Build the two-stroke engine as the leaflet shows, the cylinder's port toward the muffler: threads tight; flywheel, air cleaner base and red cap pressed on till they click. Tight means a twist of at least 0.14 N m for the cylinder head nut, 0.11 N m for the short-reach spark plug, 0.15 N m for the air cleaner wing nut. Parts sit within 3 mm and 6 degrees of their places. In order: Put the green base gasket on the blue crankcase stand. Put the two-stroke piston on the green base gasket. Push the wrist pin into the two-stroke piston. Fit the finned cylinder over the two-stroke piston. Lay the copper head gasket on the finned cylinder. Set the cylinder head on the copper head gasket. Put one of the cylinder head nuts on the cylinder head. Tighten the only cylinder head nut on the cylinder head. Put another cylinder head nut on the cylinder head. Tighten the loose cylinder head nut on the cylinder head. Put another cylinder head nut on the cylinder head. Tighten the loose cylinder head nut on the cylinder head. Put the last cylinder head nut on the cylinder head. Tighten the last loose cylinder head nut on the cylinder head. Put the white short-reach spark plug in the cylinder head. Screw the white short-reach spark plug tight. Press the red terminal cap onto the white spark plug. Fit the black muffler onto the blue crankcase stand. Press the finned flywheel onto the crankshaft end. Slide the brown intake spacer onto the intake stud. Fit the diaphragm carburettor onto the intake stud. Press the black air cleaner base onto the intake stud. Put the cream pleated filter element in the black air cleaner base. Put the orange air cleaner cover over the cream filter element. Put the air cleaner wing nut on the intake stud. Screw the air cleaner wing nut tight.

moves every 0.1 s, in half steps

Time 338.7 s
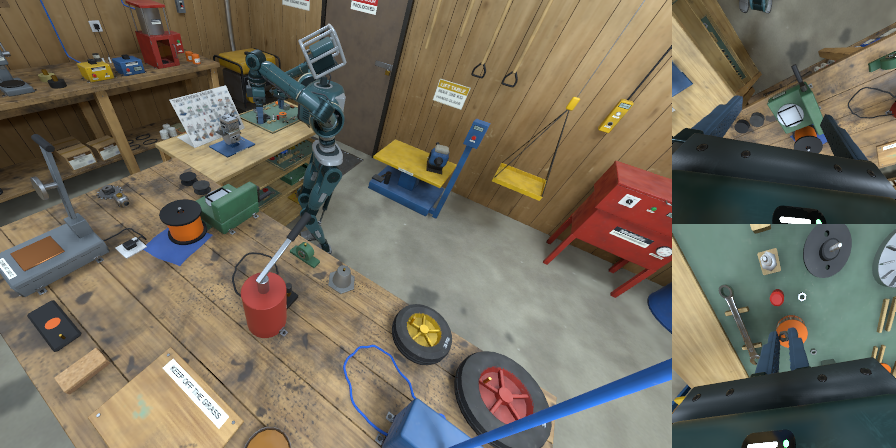C544 R424739805501600501416500555014e484647781 L438641541500600500525500403110e503620527

hold
R473494487
R442488471
R419480451
R407470435500498500500
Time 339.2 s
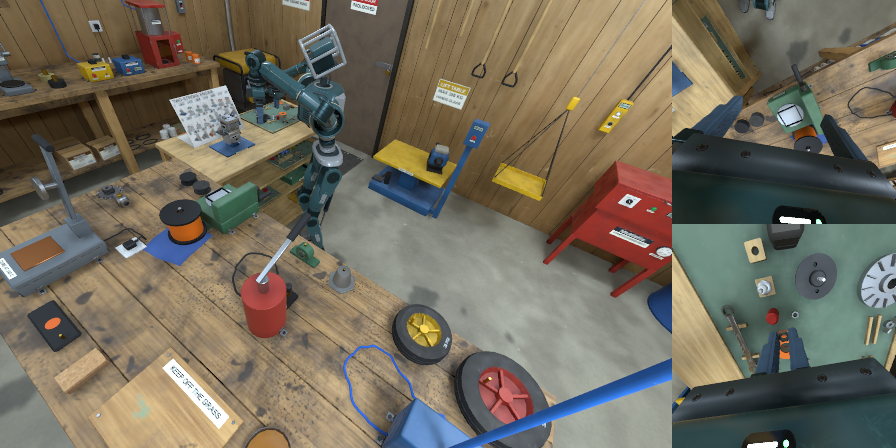C544 R413737799501600501416500555014e479650781 L438641541500600500525500403110e503620527

R407464422500490500500
R412460414500482500500
R418458407500476500500
R426456403500472500500
R431456399500468500500
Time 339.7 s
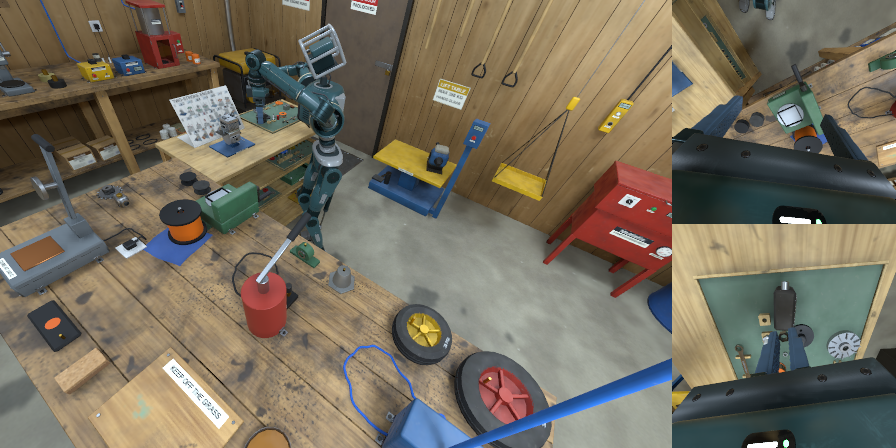C544 R390726776501600501408500540014e464658779 L438641541500600500525500403110e503620527

R434456395500464500500
R439458393498462499500
R444458392498462499500e427522466
R448458391500460500500
R449458388499460502500
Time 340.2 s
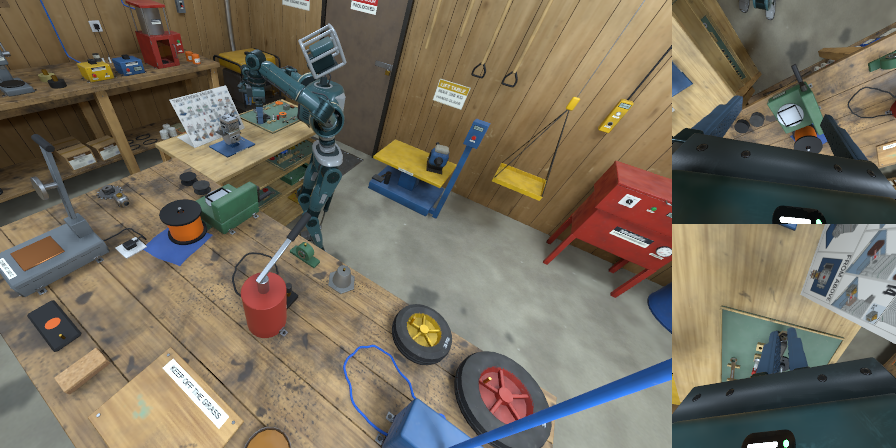C544 R374715747501600501400501506012e444666771 L438641541500600500525500403110e503620527

R453462384500460500500
R454462385500462500500
R455464383500464500500
R457468384499468502500
R458472380497472501500
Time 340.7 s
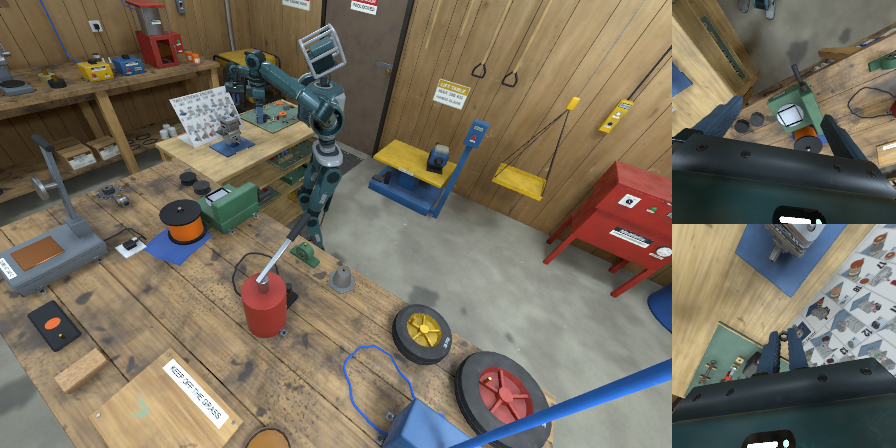C544 R362705715500600501404501472012e424667753 L438641541500600500525500403110e503620527

R458476380500476500500
R458482380500482500500
R459488384499490502500
R462498400
R469508419
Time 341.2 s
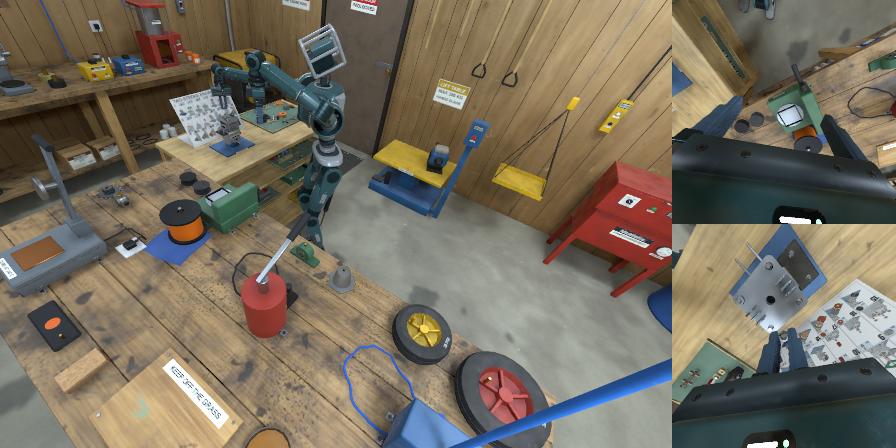C544 R351701685501600500409501459012e410664727 L438641541500600500525500403110e503620527

R480522452
R488528477
R496520492
hold
R500500500
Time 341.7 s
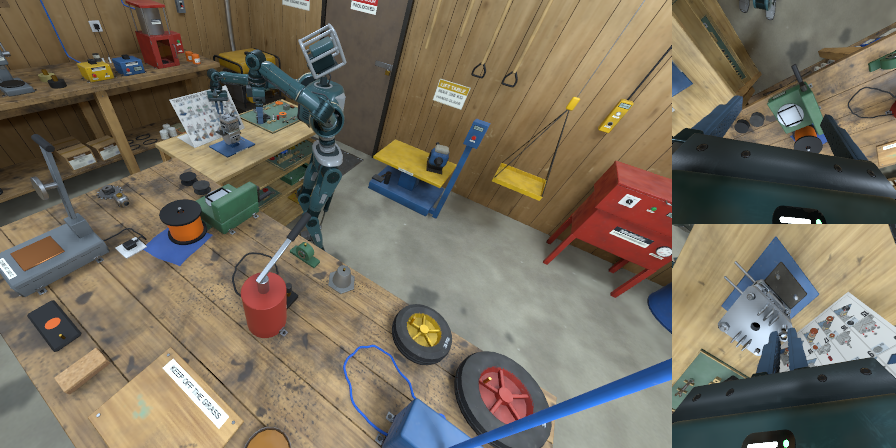C544 R348706677500600500409500459012e408665720 L438641541500600500525500403110e503620527

hold
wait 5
R500502500
R501506498500498500500
R501510496
R499510496
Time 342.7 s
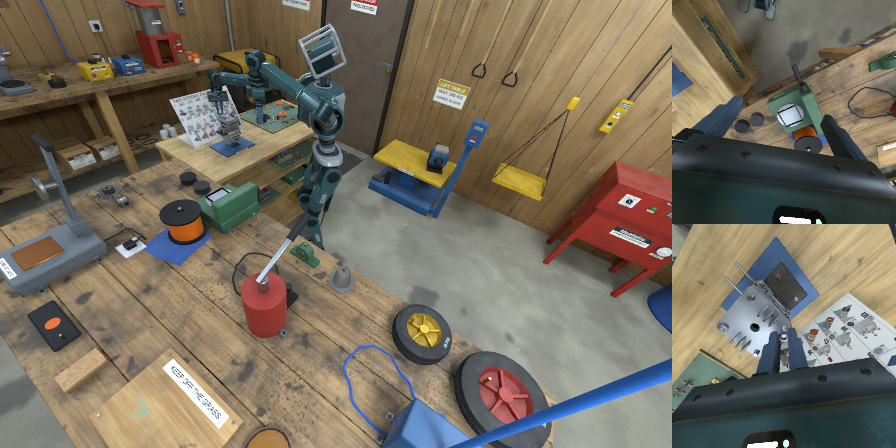C544 R348707677500600500409500458012e408666720 L438641541500600500525500403110e503620527

R499510497
R500510500
R502510501
R500510500
R500510500
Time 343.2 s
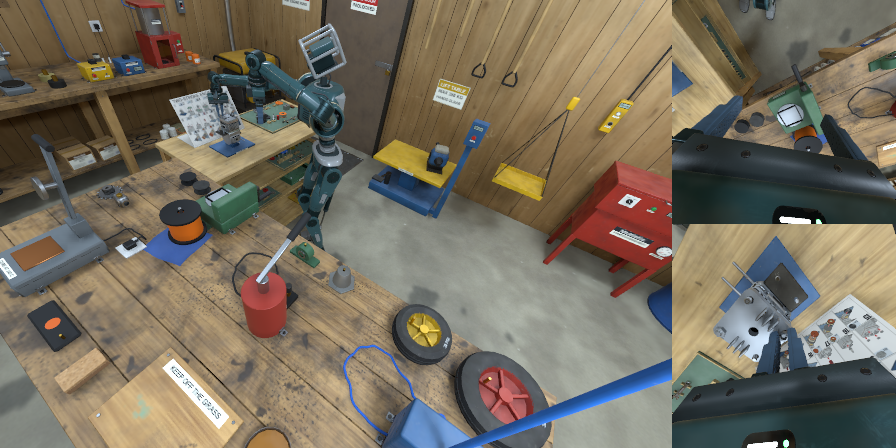C544 R348709677500600500409500458012e408667720 L438641541500600500525500403110e503620527

hold
hold
R500504500500548500500
R499502502500594500500
R500502500500614500500
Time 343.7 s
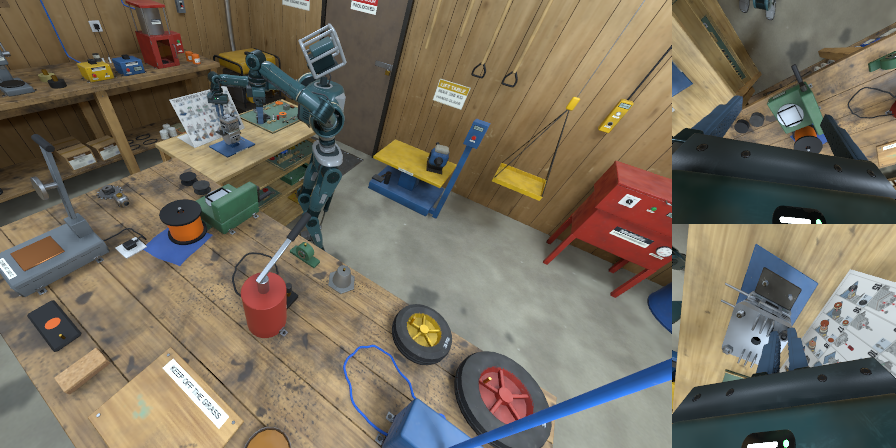C544 R348709677500600500400500501012e408667720 L438641541500600500525500403110e503620527

R500502500500616500500
R500502500500616500500
R500502500500614500500
R500502500499614502500
R500502500499614502500
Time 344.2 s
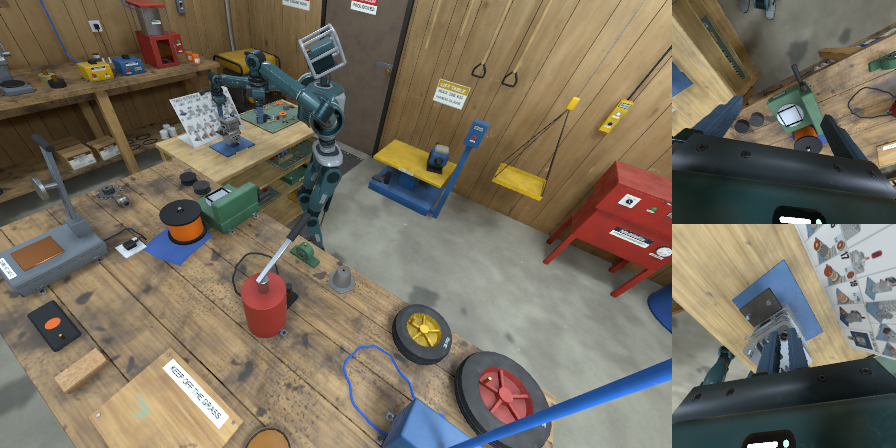C544 R348709677499600500453500588012e408669720 L438641541500600500525500403110e503620527

R500502500500616500500
R500502500500616500500
R500502500500614500500
R500502500500614500500
R498502499500616500500e501514490
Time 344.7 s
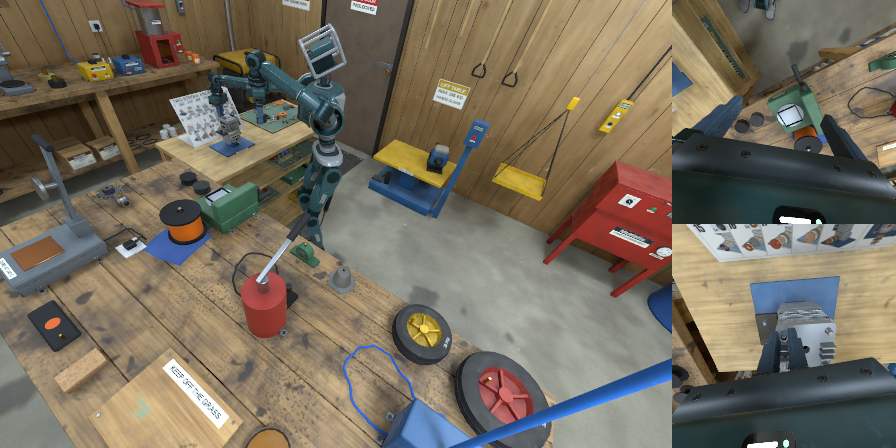C544 R348709677499600501554500584012e408671719 L438641541500600500525500403110e503620527

R498502499500616500500
R498502499500614500500
R498502499500614500500
R498502499499616502500
R498502499499616502500
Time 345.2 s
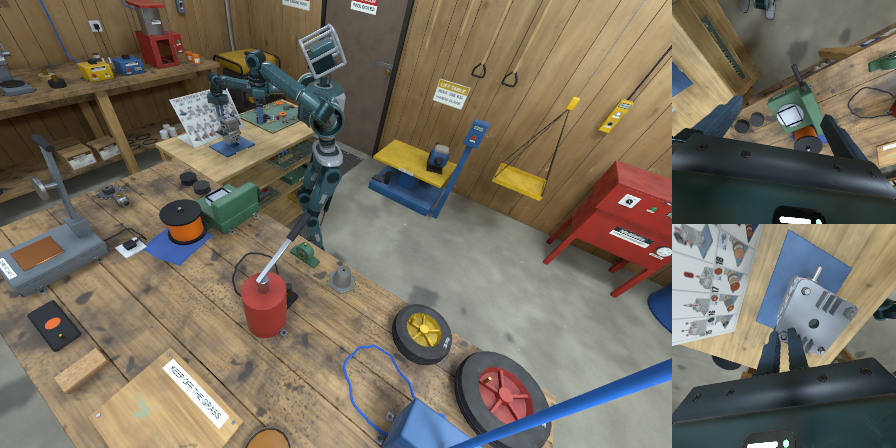C544 R348709677500600501600500493012e408673716 L438641541500600500525500403110e503620527

R498502499500614500500
R498502499500606500500
R498502499499568502500
R498502499500526500500
R498502499500504500500
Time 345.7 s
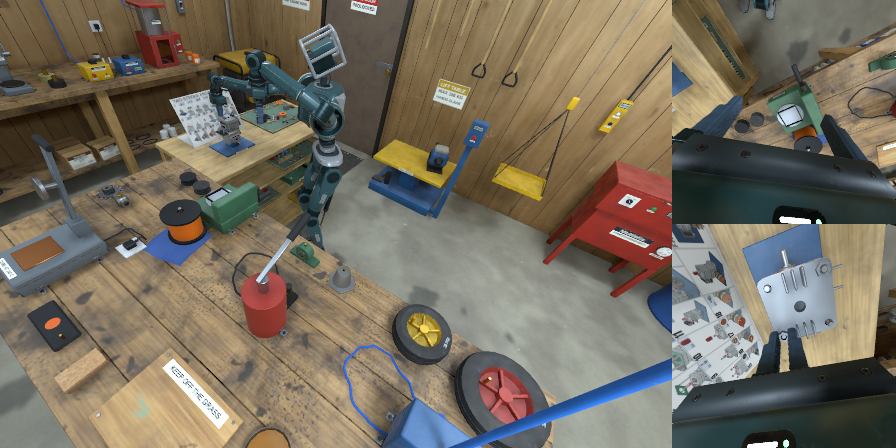C544 R348709677501600502577500436012e408675715 L438641541500600500525500403110e503620527

hold
R498502499500498500510
R498502499500498500504
R498500499
R500490500499500502500
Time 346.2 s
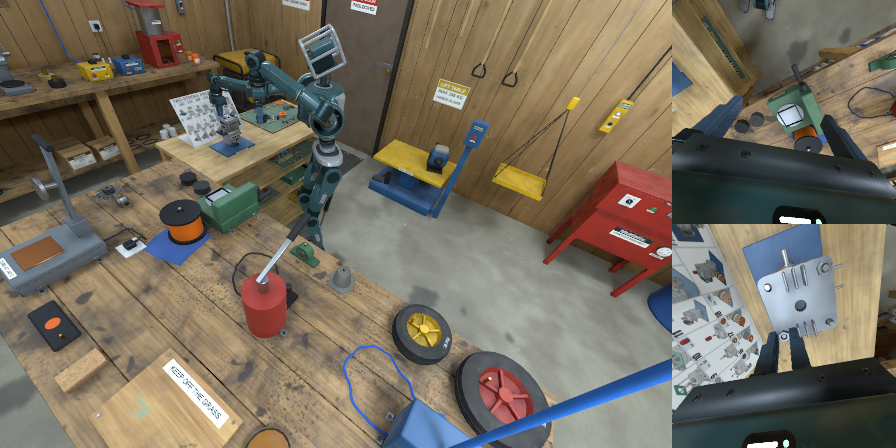C544 R348709677501600502577500436016e408675715 L438641541500600500525500403110e503620527

R502482501499492502500
R501486503500452500500
R500494500500408500503
R498498499498388499500
R500500500500384500500
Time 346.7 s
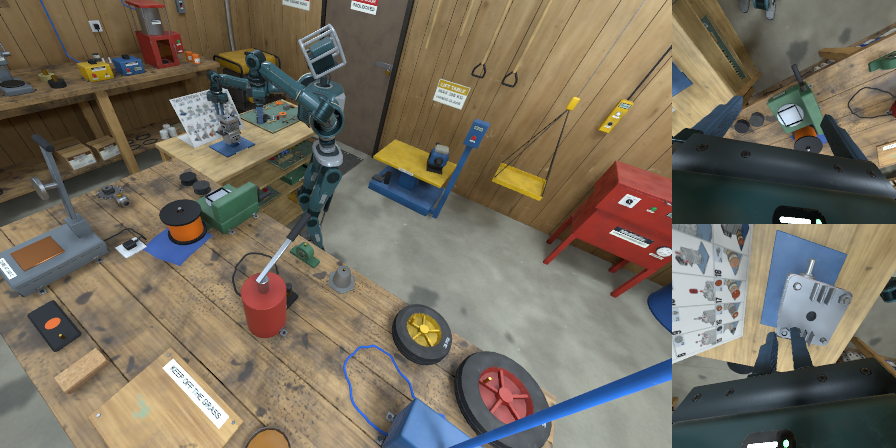C544 R348707677500600501600500497019e408672716 L438641541500600500525500403110e503620527

R499502502500382500500
R500500500501382498500
R500498500501382498500
R501500498500382500500
R500500500500384500500
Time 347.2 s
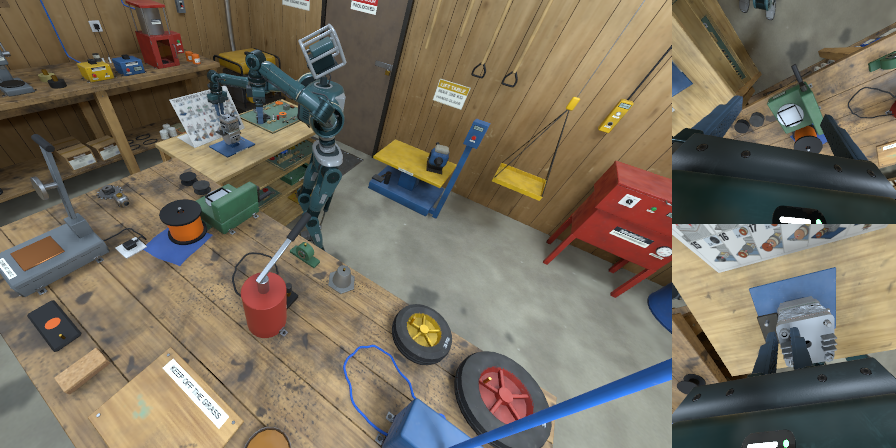C544 R348707677500600501548499588019e408669718 L438641541500600500525500403110e503620527

R500500500500384500500
R500500500500382500500
R500500500500382500500
R499500502500382500500
R500500500500382500500
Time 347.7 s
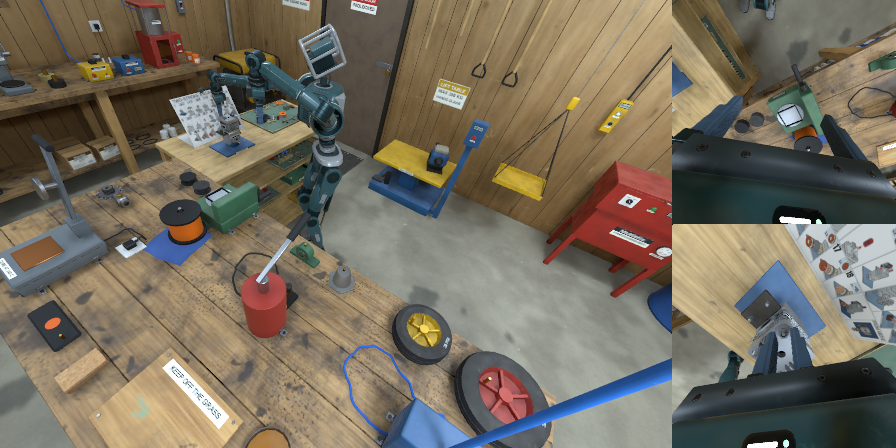C544 R348707677500600501445499583019e408667719 L438641541500600500525500403110e503620527

R500500500500382500500
R500500500501382498500
R500500500501384498500
R500500500500382500500
R500500500500382500500
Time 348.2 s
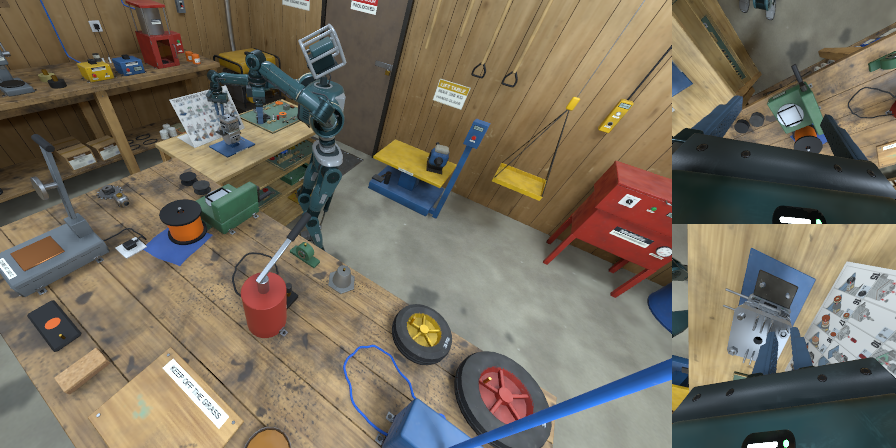C544 R348707677500600501401500489019e408665720 L438641541500600500525500403110e503620527

R500500500500382500500
R500500500501382498500
R500500500501384498500
R500500500500384500500
R500500500500390500500
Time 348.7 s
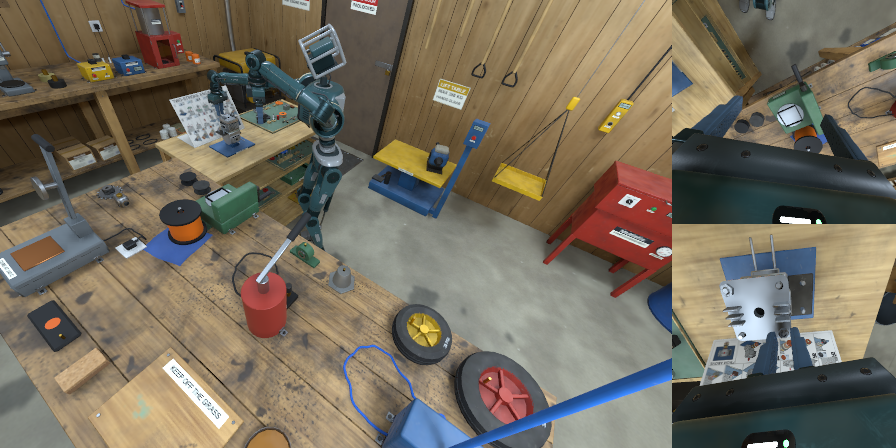C544 R348707677500600501463501407019e408663720 L438641541500600500525500403110e503620527

R500508500500430500500
R500516500500474500500
R500514500
R500506500
hold
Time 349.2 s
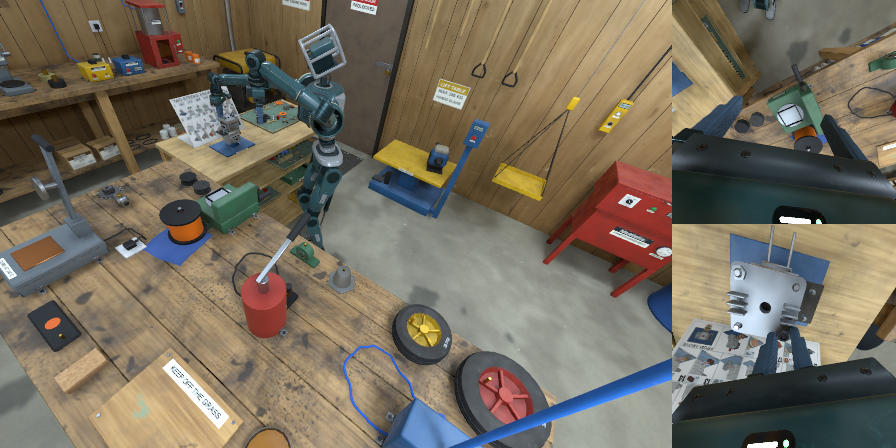C544 R348710677500600501483501401019e408664721 L438641541500600500525500403110e503620527

hold
R500500500500500500481
hold
hold
hold
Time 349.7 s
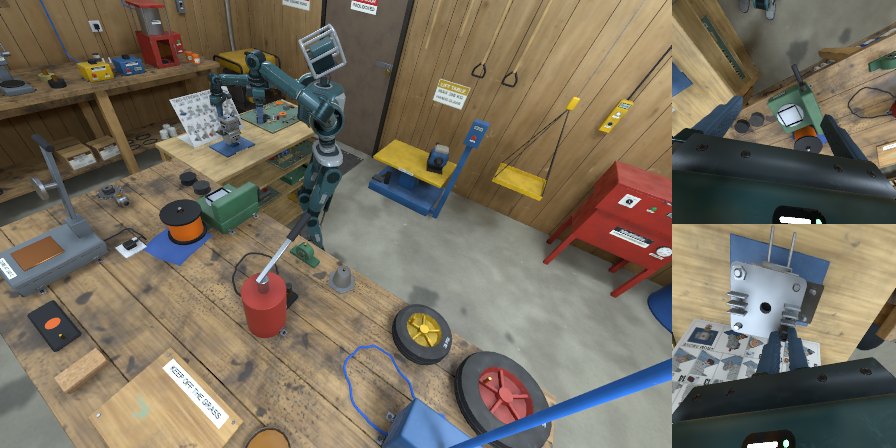C544 R348710677500600501483501401012e408664721 L438641541500600500525500403110e503620527

R500500500500508500500
R500500500500550500500
R500500500500592500500
R500500500500612500500
R500500500500618500500
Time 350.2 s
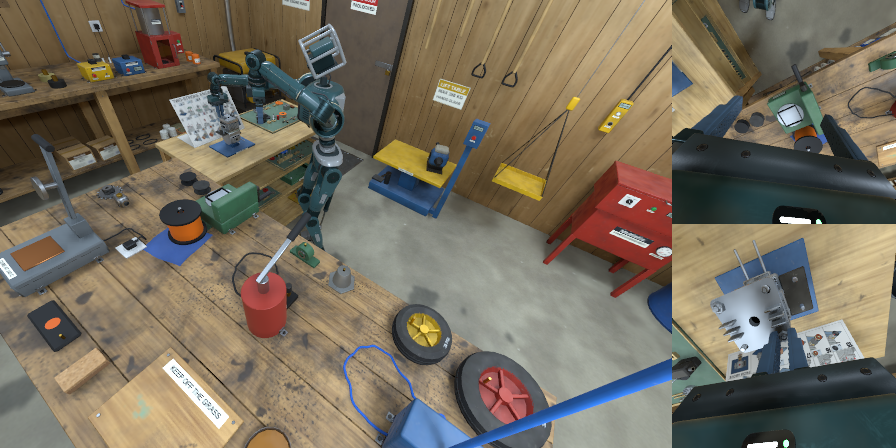C544 R348710677500600501425501433012e408664720 L438641541500600500525500403110e503620527

R500500500500618500500
R498500499499618502500
R498500499499618502500e501512498
R498500499499618502500
R498500499499616502500
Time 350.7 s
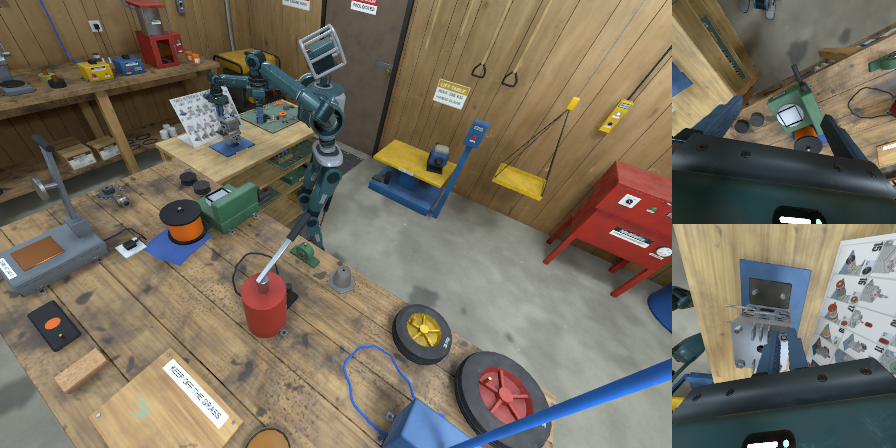C544 R348710677501600501407500536012e408667720 L438641541500600500525500403110e503620527

R498500499499616502500
R498500499499618502500
R498500499499618502500
R498500499499616502500
R498500499499618502500
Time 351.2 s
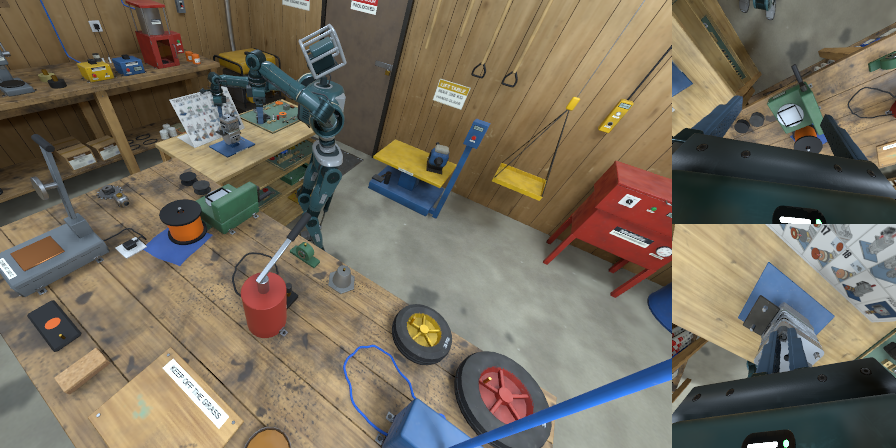C544 R348710677500600500488500599012e408668720 L438641541500600500525500403110e503620527

R498500499500618500500
R498500499500616500500
R498500499501616503500e500512494
R498500499502618501500
R497500501500618500500
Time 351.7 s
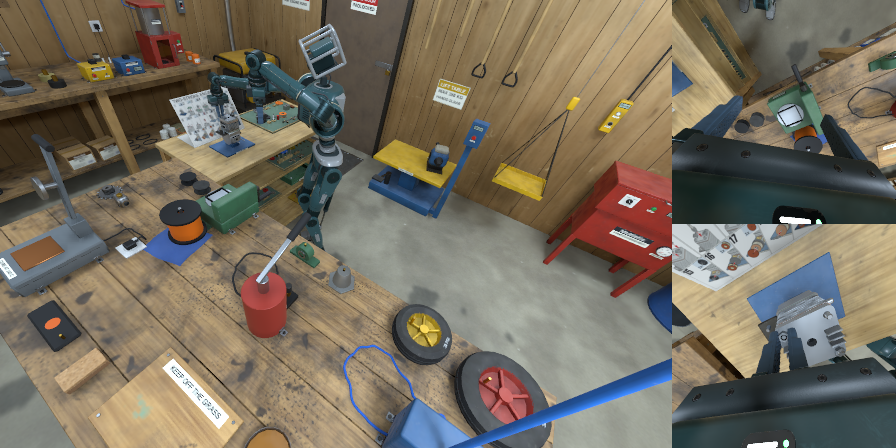C544 R348710677500600501582499557012e408671718 L438641541500600500525500403110e503620527

R497500501499618502500
R497500501499616502500
R498500499500618500500
R498500499500618500500
R498500499499608502500
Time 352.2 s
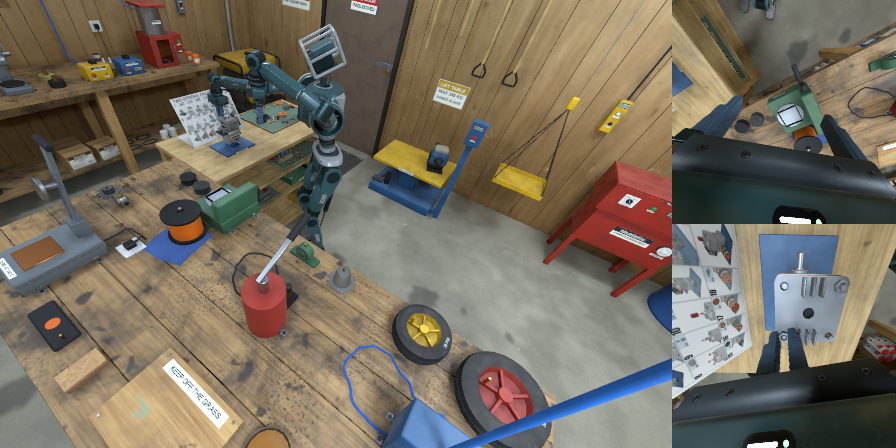C544 R348710677501600501589500454012e408673717 L438641541500600500525500403110e503620527

R500500500499568502500
R500498500500526500500
hold
hold
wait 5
R500498500500500500510
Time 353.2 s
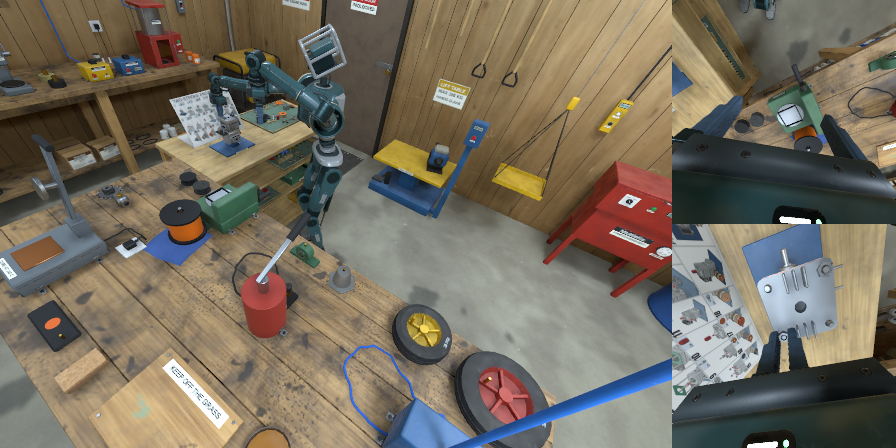C544 R348710677500600501578500437012e408673717 L438641541500600500525500403110e503620527

R500498500500500500504
R500492500
R503482499
R500482500500474500500
R500492500500428500500
